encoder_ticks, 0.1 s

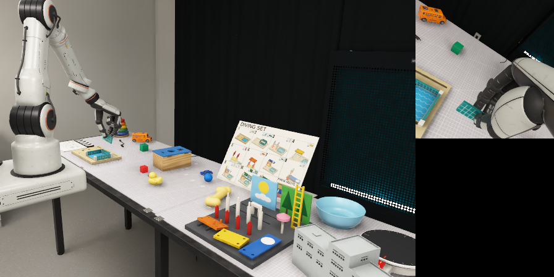R joints -45 9 125 -66 35 87, 484 320 175, -1 4 -100, 100 -6 -1, 1, tips 22 55 176, 34 77 178, 9 78 177, -14 61 79, -31 59 72. Torso joints 518. Base. Camera -280 -1204 587, 67 70 -25, 73 -68 3
1533,2154,3475,1301,2449,3040,1,22,55,176,34,77,178,9,78,177,-14,61,79,-31,59,72,518,0,0,2048

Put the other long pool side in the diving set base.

1455,2212,3447,1182,2487,3200,0,24,69,171,32,71,175,9,72,175,-14,61,79,-30,59,73,518,0,0,2048
